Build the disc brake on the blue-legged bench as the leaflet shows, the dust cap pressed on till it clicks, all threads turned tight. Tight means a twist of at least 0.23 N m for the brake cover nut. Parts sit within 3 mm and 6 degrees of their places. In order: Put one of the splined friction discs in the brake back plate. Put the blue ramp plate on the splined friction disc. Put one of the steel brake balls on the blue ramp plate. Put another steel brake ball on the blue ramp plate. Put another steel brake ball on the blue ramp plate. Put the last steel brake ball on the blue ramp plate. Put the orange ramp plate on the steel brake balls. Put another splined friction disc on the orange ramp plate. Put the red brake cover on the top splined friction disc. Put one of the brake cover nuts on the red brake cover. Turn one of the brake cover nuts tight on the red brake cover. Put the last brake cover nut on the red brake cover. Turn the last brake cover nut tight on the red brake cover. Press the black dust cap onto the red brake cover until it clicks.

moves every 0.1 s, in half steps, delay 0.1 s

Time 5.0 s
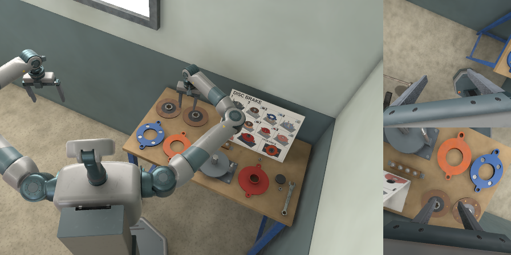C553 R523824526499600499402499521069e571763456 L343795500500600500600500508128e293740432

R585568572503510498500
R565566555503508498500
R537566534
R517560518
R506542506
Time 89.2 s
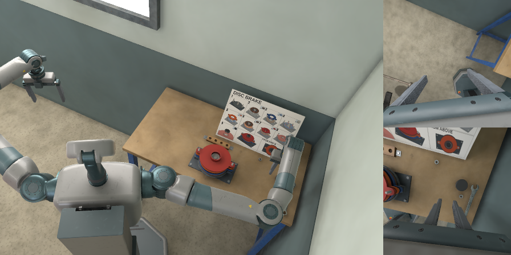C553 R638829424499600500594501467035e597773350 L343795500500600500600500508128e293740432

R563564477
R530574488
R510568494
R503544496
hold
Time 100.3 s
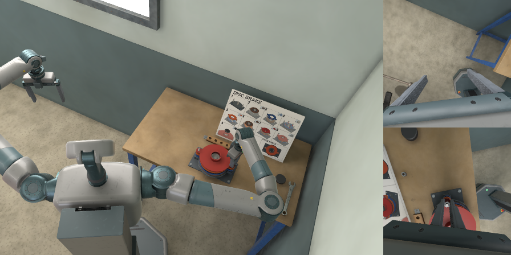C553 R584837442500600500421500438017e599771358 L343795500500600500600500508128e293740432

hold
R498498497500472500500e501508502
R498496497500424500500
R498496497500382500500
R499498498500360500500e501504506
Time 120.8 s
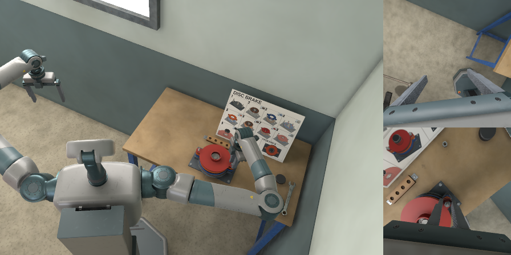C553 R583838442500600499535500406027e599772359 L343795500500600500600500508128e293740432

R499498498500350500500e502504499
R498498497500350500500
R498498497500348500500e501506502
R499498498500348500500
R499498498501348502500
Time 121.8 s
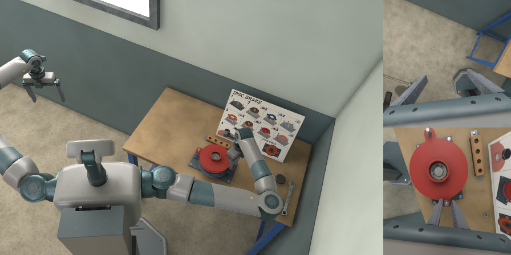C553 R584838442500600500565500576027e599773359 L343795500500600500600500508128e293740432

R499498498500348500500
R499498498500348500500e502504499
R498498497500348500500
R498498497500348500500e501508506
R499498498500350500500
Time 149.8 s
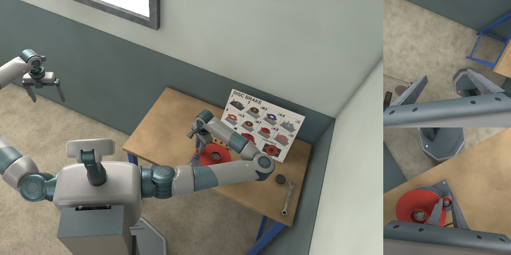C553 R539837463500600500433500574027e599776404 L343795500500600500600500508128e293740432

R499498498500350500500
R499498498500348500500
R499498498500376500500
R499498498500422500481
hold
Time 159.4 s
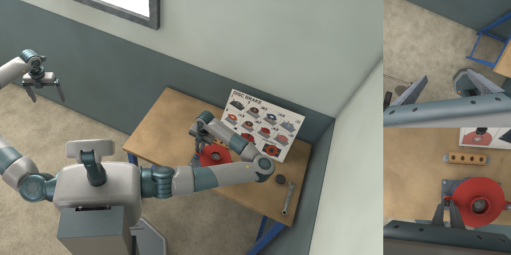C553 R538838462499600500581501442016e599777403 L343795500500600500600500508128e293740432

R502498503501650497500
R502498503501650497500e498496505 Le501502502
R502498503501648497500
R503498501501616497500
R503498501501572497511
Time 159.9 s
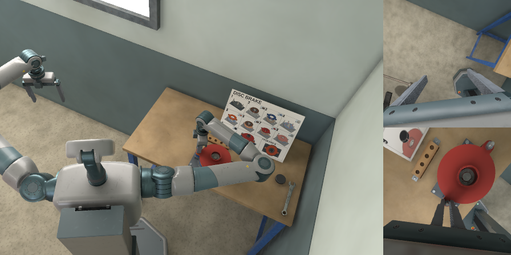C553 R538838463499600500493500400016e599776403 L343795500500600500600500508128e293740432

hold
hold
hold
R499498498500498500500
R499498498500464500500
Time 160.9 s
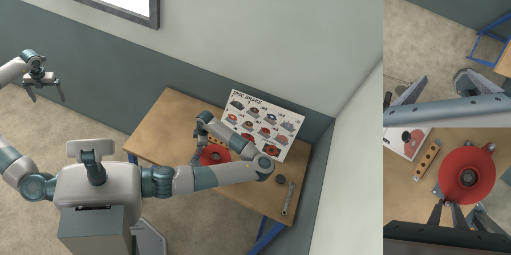C553 R539838463500600500524500403027e599776403 L343795500500600500600500508128e293740432

R498498497501350502500
R499498498501348502500
R499498498500348500500
R501498497500348500500
R501498497500350500500
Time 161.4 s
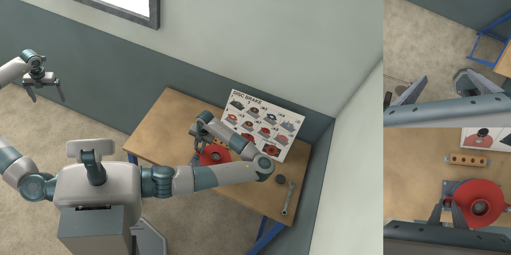C553 R539838463500600500596500472027e599776403 L343795500500600500600500508128e293740432

R499498498500350500500
R499498498500348500500
R499498498500348500500
R499498498500348500500
R499498498500350500500
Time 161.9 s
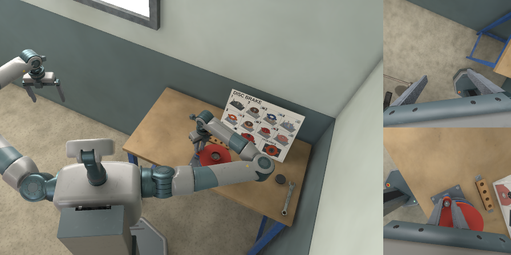C553 R539838463500600500573500568027e599777404 L343795500500600500600500508128e293740432

R499498498500350500500
R499498498500348500500
R499498498500348500500
R499498498500348500500
R501498497500348500500
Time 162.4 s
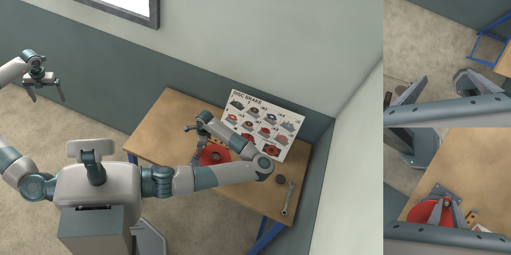C553 R539838463500600500478500598027e599777404 L343795500500600500600500508128e293740432

R501498497500350500500
R501498497500350500500
R499498498500350500500e499500507
R499498498500348500500
R499498498500376500500
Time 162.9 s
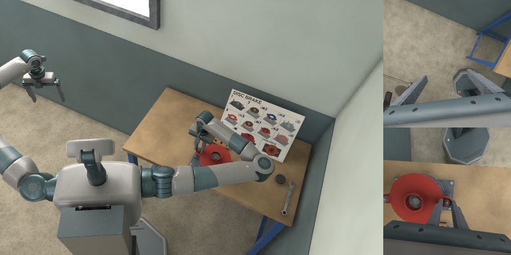C553 R539838463500600500409500541027e599777403 L343795500500600500600500508128e293740432

R499498498500422500481
hold
hold
hold
hold
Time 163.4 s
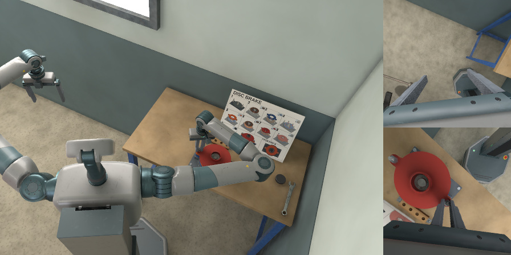C553 R539838463500600500401500487016e599776403 L343795500500600500600500508128e293740432

hold
R501498497499546498500
R501498497499594498500
R501498497500632500500
R499498498500648500500
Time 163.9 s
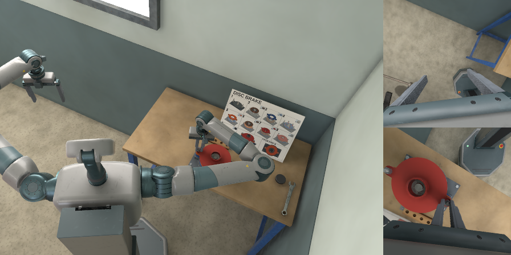C553 R539838463500600500403500525016e599777403 L343795500500600500600500508128e293740432

R499498498500652500500
R499498498499654498500
R497498499499656498500
R497498499499656498500
R497498499500656500500
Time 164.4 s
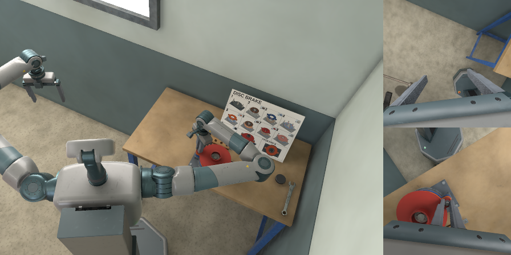C553 R539838463500600499464501593016e599777403 L343795500500600500600500508128e293740432

R497498499500656500500
R497498499502656499500e500498504
R496498500500654500500
R497498502500654500500
R497500502502650499500
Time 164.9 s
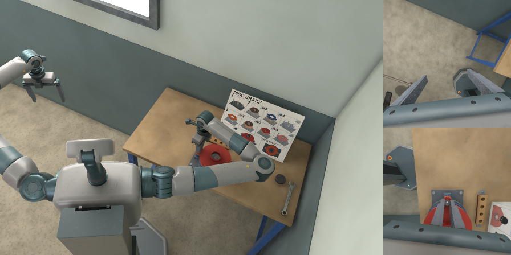C553 R539838462500600499571501570016e599776403 L343795500500600500600500508128e293740432

R497500502502618499500
R499498498500460500500
hold
hold
hold
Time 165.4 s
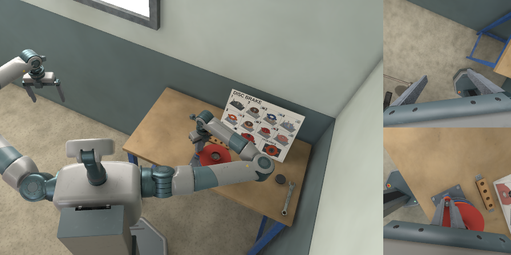C553 R539838463500600499578501562016e599777404 L343795500500600500600500508128e293740432

hold
R501498497500500500500
R501498497500516500500
R501498497500526500500
R501498497500534500500
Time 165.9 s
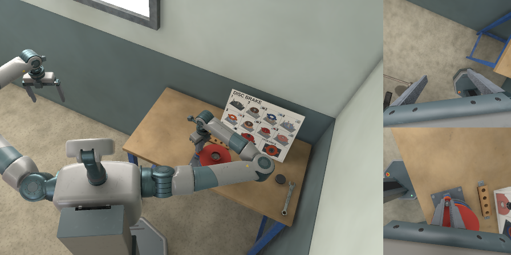C553 R539838463500600499576501565016e599777403 L343795500500600500600500508128e293740432

R501498497500540500500
R501498497500540500500
R501498497500534500500
R501498497500528500500
R501498497500522500500
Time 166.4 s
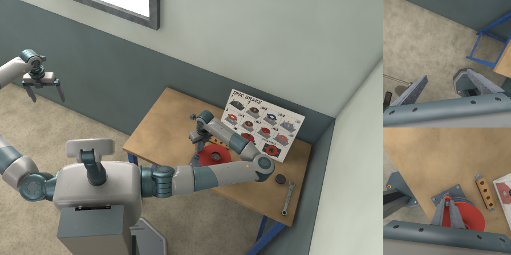C553 R539838463499600499588501548017e599776403 L343795500500600500600500508128e293740432

R501498497500520500500
R501498497500518500500
R499498498500516500500
R499498498500516500500
R499498498500516500500
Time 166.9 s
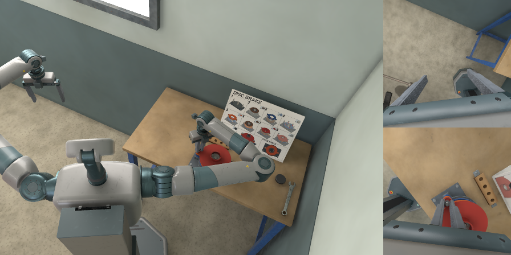C553 R539838462499600499592501539017e599776403 L343795500500600500600500508128e293740432

R499498498500518500500
R499498498500518500500
R499498498500518500500
R499498498500518500500
R501498497500524500500
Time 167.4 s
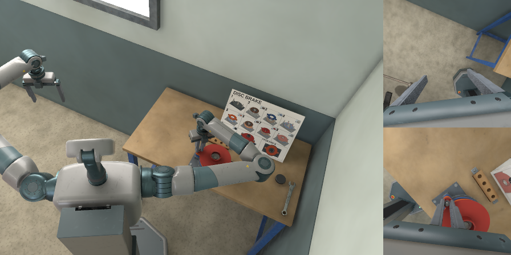C553 R539838463499600499595501531018e599776403 L343795500500600500600500508128e293740432

R501498497500530500500
R501498497500534500500
R499498498500538500500
R499498498500538500500
R500498500500538500500
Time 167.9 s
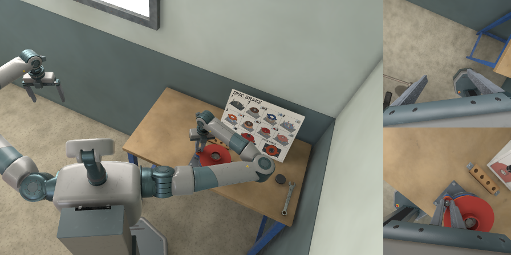C553 R539838462499600499599501510018e599776403 L343795500500600500600500508128e293740432

R499498498500538500500
R501498497500538500500
R501498497502538499500
R501498497502538499500
R501498497500536500500
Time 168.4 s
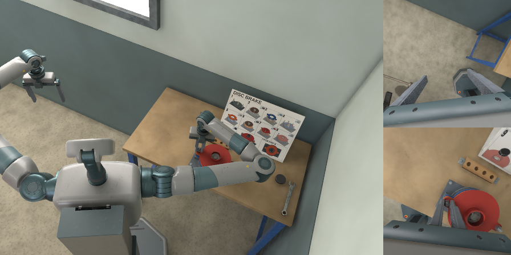C553 R539838463499600500599501485018e599776402 L343795500500600500600500508128e293740432

R501498497500536500500
R501498497500536500500
R502498499499534498500
R501498497499534498500
R502498499500534500500
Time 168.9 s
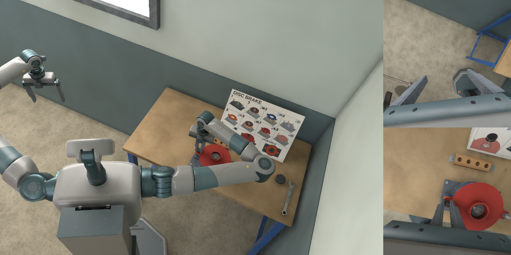C553 R539838463499600500592501460016e599776402 L343795500500600500600500508128e293740432

R501498497500534500500
R501498497500536500500
R501498497500538500500
R501498497500538500500
R502498499500534500500
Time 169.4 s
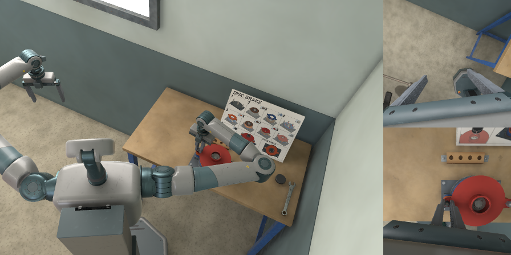C553 R539838463499600500581501442017e599776402 L343795500500600500600500508128e293740432

R501498497500526500500
R501498497500522500500
R501498497502518499500
R501498497501518497500
R502498499499516498500
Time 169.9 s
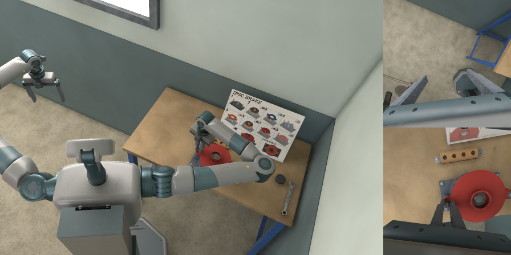C553 R539838463499600501573501432018e599776402 L343795500500600500600500508128e293740432

R502498499500516500500
R502498499500516500500
R501498497500516500500
R501498497500516500500
R501498497500516500500
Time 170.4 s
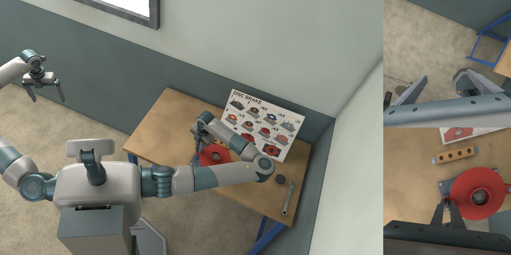C553 R539838463499600500567501426018e599776402 L343795500500600500600500508128e293740432

R501498497500516500500
R501498497500522500500
R501498497500530500500
R501498497500536500500
R501498497500538500500
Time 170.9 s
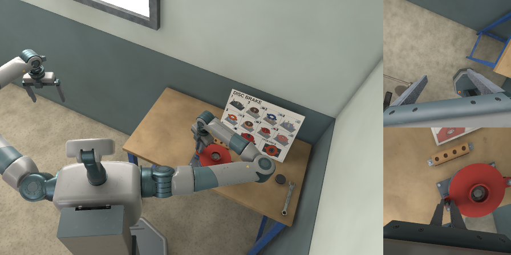C553 R539838463499600500558501418018e599776402 L343795500500600500600500508128e293740432

R501498497499538498500
R501498497499538498500
R501498497500536500500
R501498497500536500500
R499498498500536500500
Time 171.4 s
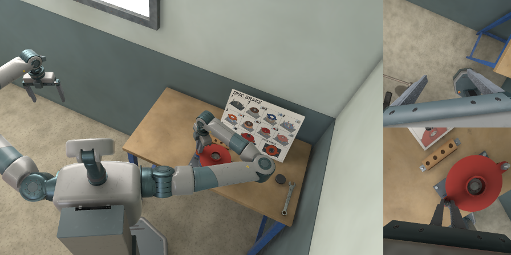C553 R539838463499600501533501406018e599776402 L343795500500600500600500508128e293740432

R499498498500536500500
R499498498500536500500
R499498498502534499500
R499498498502534499500
R499498498500534500500
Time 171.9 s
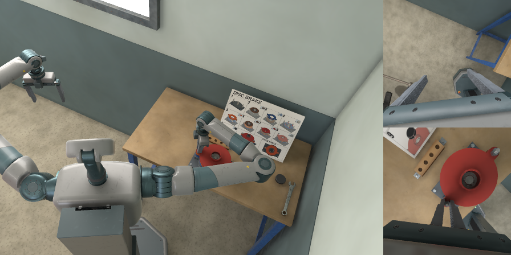C553 R539838463499600501509501400016e599776402 L343795500500600500600500508128e293740432

R499498498500534500500
R499498498500534500500
R499498498502538499500
R499498498502540499500
R499498498502534499500
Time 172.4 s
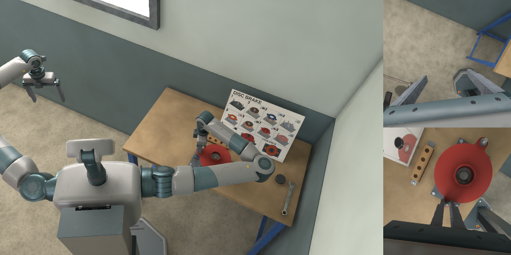C553 R539838463500600501488501401017e599776403 L343795500500600500600500508128e293740432

R499498498500528500500
R499498498500522500500
R499498498500518500500
R501498497500516500500
R501498497500516500500
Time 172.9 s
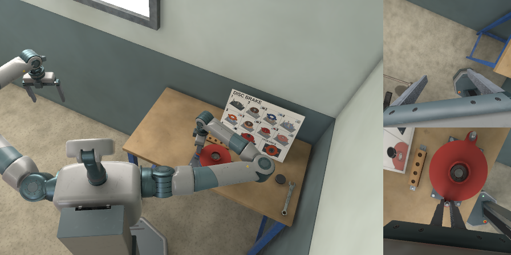C553 R539838463500600501475501403018e599777403 L343795500500600500600500508128e293740432

hold
R499498498500508500510
hold
R499498498500496500500
R499498498500456500500
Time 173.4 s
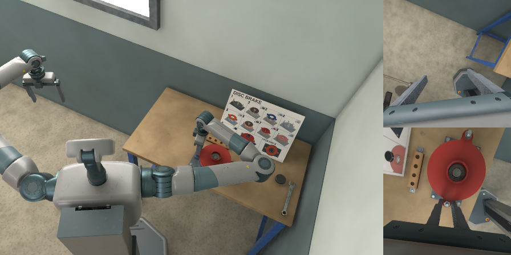C553 R539838463500600500471500404028e599777403 L343795500500600500600500508128e293740432

R499498498500410500500
R499498498500374500500
R499498498500358500500
R499498498500352500500
R499498498500348500500
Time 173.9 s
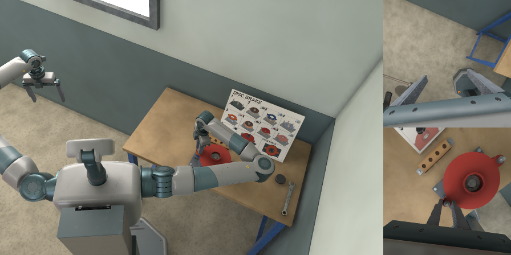C553 R539838463500600500537500407028e599777403 L343795500500600500600500508128e293740432

R499498498500348500500
R499498498500348500500
R499498498500348500500
R499498498500354500500
R499498498500394500500
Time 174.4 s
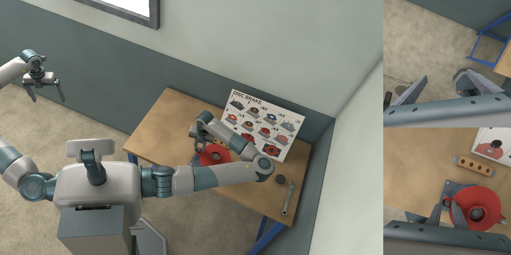C553 R539838463500600500600500495028e599777403 L343795500500600500600500508128e293740432

R499498498500438500480
hold
R501498497
hold
hold
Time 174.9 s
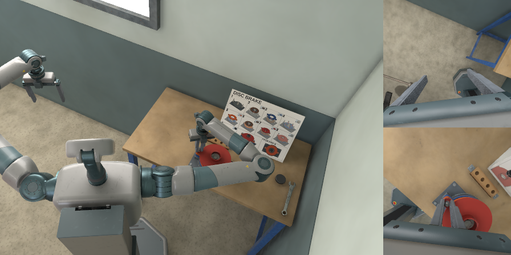C553 R539838463500600500598500522018e599777403 L343795500500600500600500508128e293740432

hold
R501498497500512500500
R501498497500522500500
R501498497500534500500
R501498497502536499500
R502498499502532499500
R502498499502524499500
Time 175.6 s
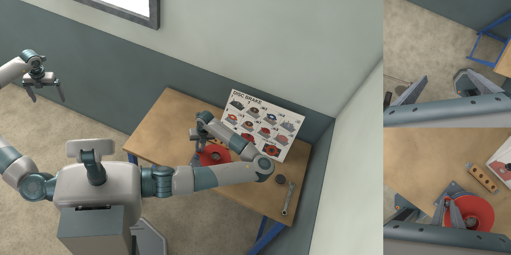C553 R539838463500600500600500509018e599777403 L343795500500600500600500508128e293740432

R502498499500520500500
R502498499500516500500
R502498499500514500500
R502498499500516500500
R502498499502522499500
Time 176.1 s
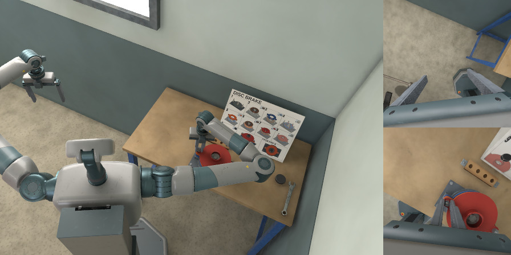C553 R539838463499600500600501496018e599777403 L343795500500600500600500508128e293740432

R501498497502528499500
R501498497501532497500
R501498497499536498500
R502498499499536498500
R502498499500536500500
